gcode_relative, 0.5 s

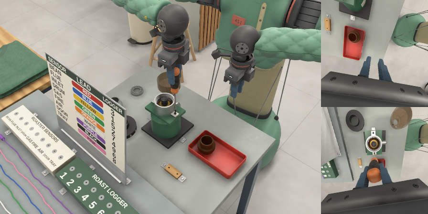R 692 -33 306, 0 0 -100, -100 0 0, 29. L 567 135 222, 0 0 -100, -99 14 0, 22. Camera 1343 394 989, -55 -42 -72, -56 83 -5

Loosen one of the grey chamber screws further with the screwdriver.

T1 G91 G1 X1.2 Y-1.2 Z0.2 A0.1 B-0.1 C-57.7 S23.4
T2 G91 G1 X0.0 Y-0.1 Z0.0
